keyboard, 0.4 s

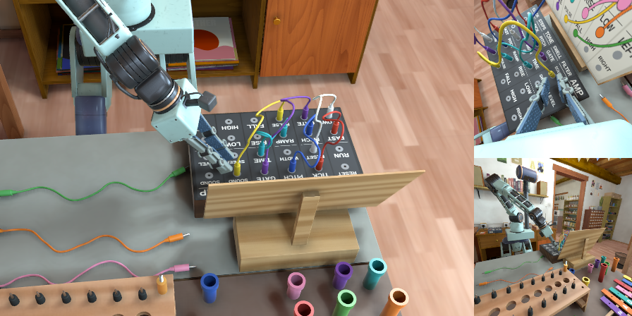R 12 823 701, 56 83 -2, -10 4 -99, 20. Base. Camera 933, 4 76 65, 100 -5 0

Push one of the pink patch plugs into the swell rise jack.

> a37 r29 s9 i17 e17 j2
